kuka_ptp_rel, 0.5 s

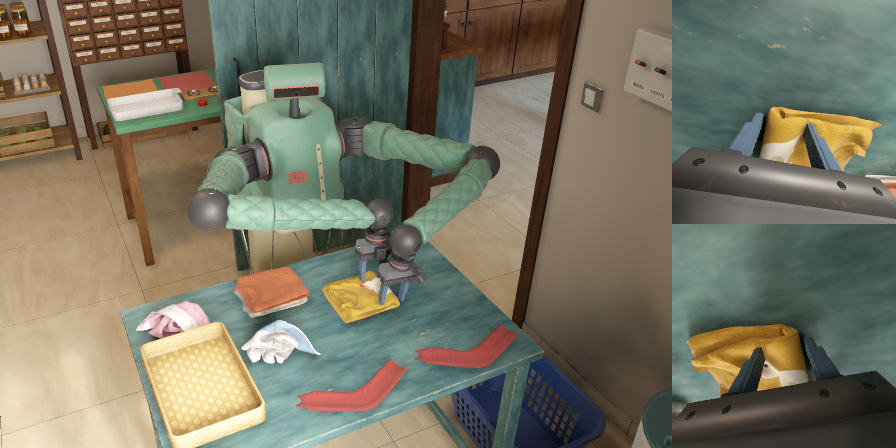R joints 109 32 -106 116 -84 85 -94, 665 -47 29, 7 -14 -99, 7 99 -13, 56. L joints 98 24 -96 92 104 -81 -116, 791 -54 28, -7 -14 -99, -6 -99 14, 57. Torso joints 447. Base. Camera 2075 -952 1282, -74 41 -54, 49 87 -1

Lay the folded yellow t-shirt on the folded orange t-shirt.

R: PTP_REL {A1 -0.30, A2 -0.01, A3 -0.16, A4 -0.07, A5 -0.34, A6 -0.18, A7 0.00}
L: PTP_REL {A1 -0.30, A2 0.01, A3 -0.05, A4 -0.02, A5 -0.27, A6 0.15, A7 -0.04}
